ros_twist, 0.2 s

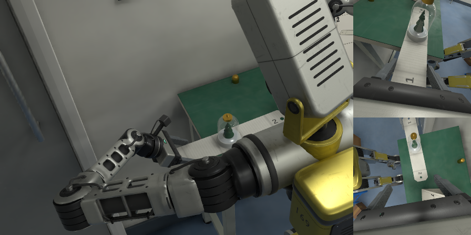R 342 -172 214, -1 42 -91, 100 0 0, 110. L 380 160 14, 0 -77 -64, -100 0 0, 79. Base. Camera -425 404 1024, 68 -19 -71, -38 -92 -12

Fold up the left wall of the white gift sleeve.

right_twist: {linear: {x: 0.000, y: 0.000, z: 0.000}, angular: {x: 0.00, y: 0.00, z: 0.00}}
right_gripper: {position: 0.110}
left_twist: {linear: {x: 0.004, y: -0.014, z: 0.052}, angular: {x: 0.61, y: -0.03, z: -0.10}}
left_gripper: {position: 0.068}
cmd_vel: {linear: {x: 0.000, y: 0.000}, angular: {z: 0.00}}
